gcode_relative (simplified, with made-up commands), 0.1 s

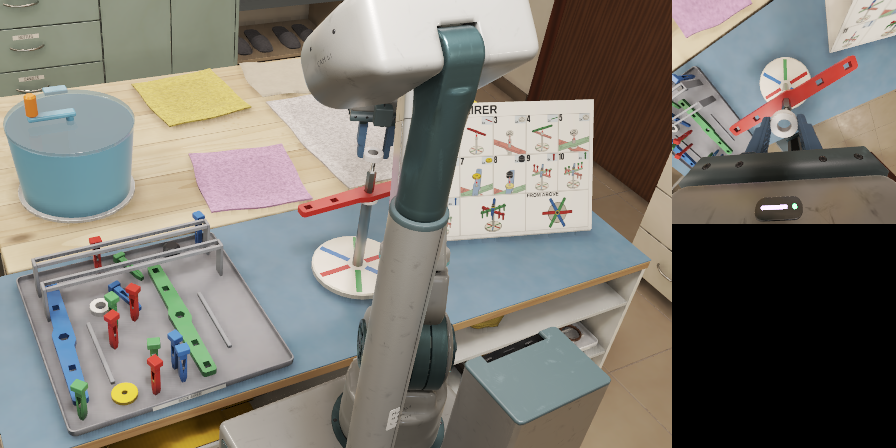R 516 -248 1117, 1 0 -100, -44 -90 0, 37. Base. Camera -497 534 1901, 65 -46 -60, -51 -85 10

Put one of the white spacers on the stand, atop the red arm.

G91 G1 X0.2 Y-1.1 Z0.7 A0.0 B0.0 C0.0 S27.3
